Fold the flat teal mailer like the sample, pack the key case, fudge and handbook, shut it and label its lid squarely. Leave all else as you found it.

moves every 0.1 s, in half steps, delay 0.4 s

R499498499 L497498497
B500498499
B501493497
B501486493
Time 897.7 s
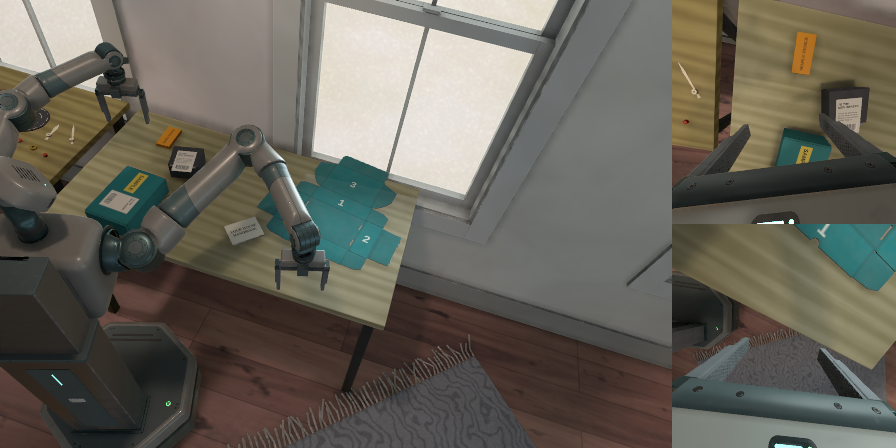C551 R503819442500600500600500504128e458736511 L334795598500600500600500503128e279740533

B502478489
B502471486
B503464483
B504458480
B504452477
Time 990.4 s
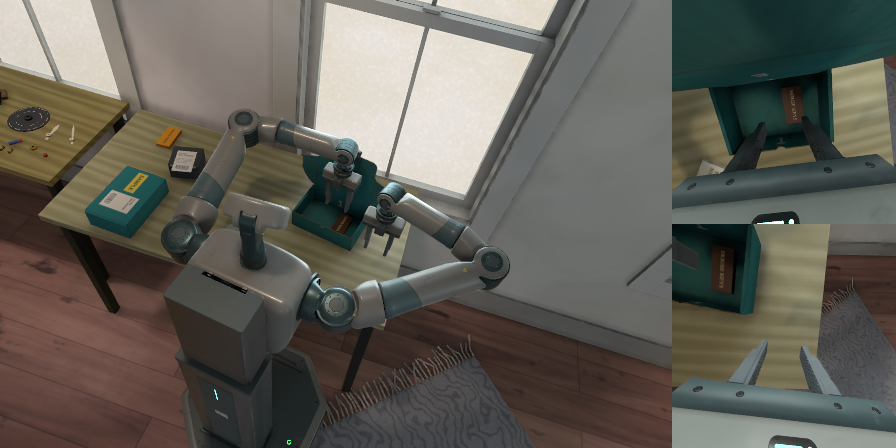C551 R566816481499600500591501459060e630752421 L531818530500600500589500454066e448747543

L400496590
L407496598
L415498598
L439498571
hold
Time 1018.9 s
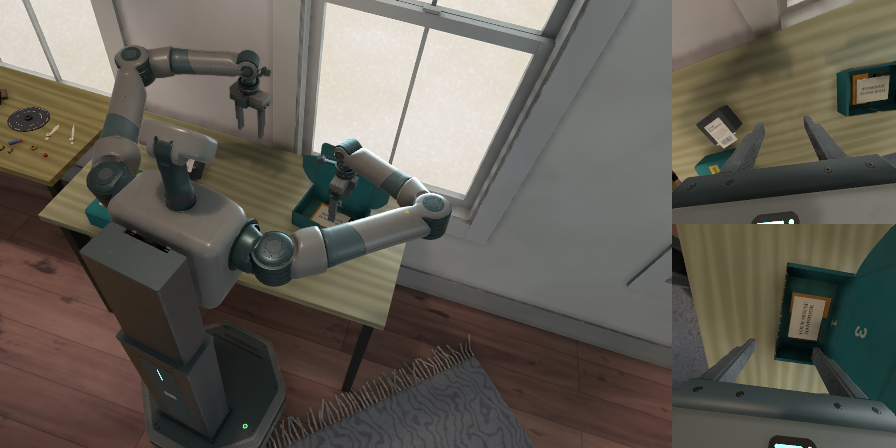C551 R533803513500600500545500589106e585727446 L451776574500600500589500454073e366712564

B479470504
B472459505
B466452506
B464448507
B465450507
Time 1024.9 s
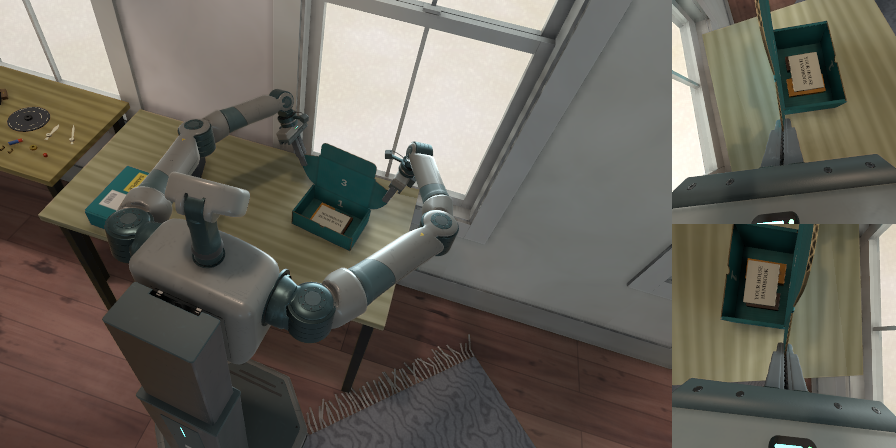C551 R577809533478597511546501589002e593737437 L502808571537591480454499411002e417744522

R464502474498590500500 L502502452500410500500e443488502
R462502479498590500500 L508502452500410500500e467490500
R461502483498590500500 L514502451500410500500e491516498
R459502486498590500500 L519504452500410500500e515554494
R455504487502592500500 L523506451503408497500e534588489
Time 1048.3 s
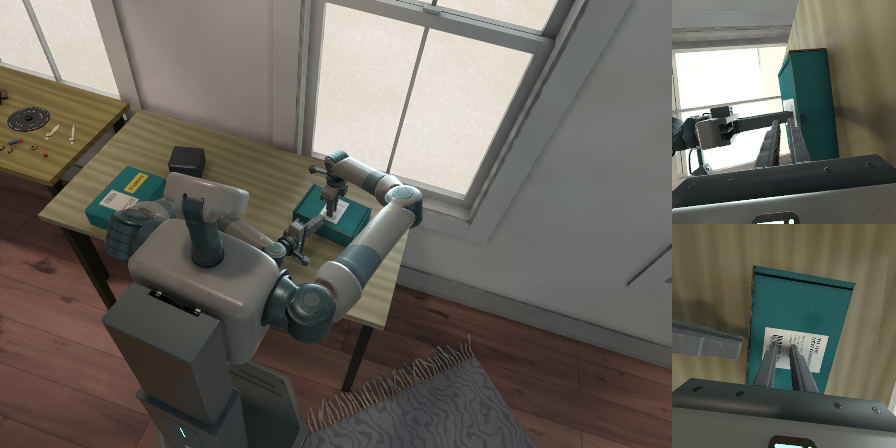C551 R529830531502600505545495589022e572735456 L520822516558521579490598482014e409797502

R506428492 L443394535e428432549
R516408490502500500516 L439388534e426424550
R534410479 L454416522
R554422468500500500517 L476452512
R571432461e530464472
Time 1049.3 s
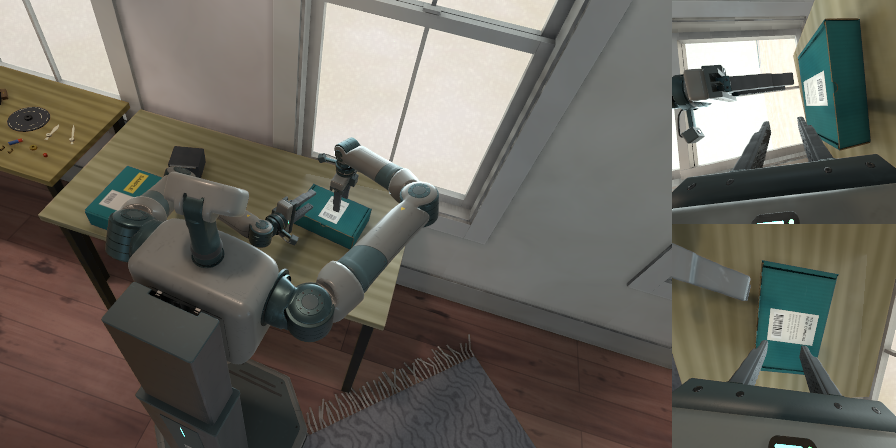C551 R539809526502600505545495589060e582723448 L510803523559521578490598481050e398785510

hold
R501502496
hold
hold
hold
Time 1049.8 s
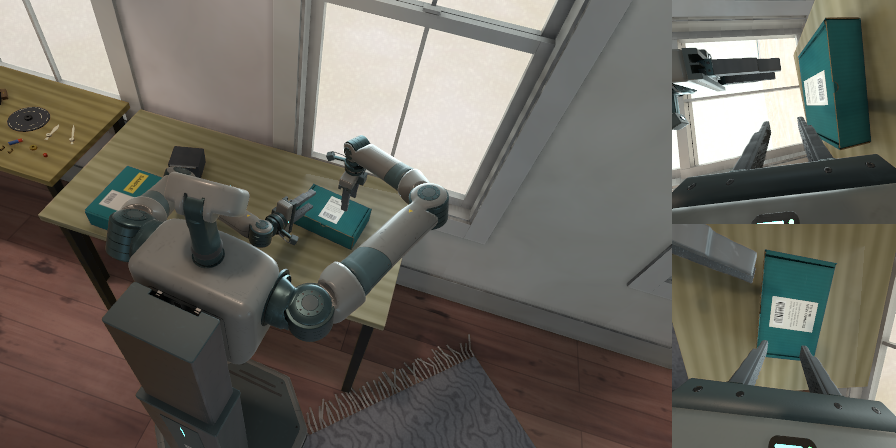C551 R542806524502600505544495589060e584721445 L509803523558521578490598481050e398785510

R501502496
hold
hold
hold
R501500496
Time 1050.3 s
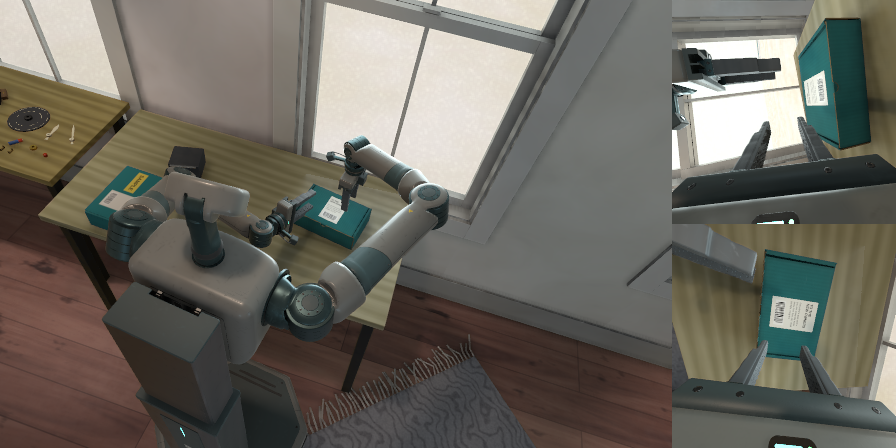C551 R542806524502600505545495589060e584721445 L509803523558521578490598481050e398785510

hold
hold
hold
hold
hold
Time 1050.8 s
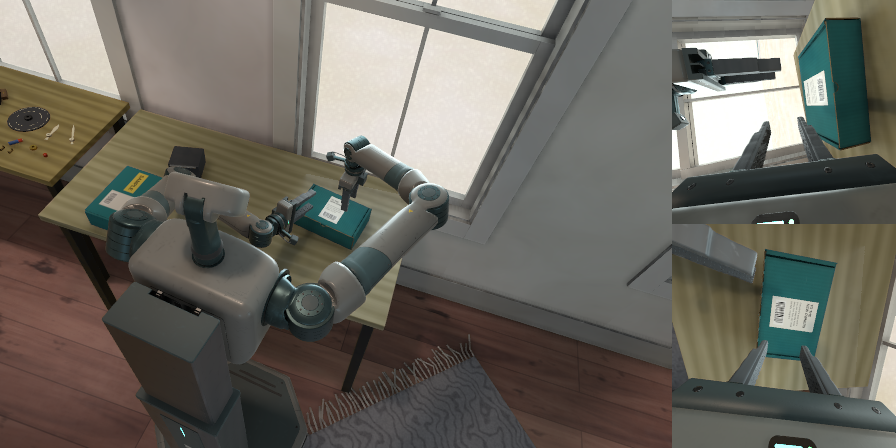C551 R542806524502600505545495589060e584721445 L509803523558521578490598481050e398785510

done
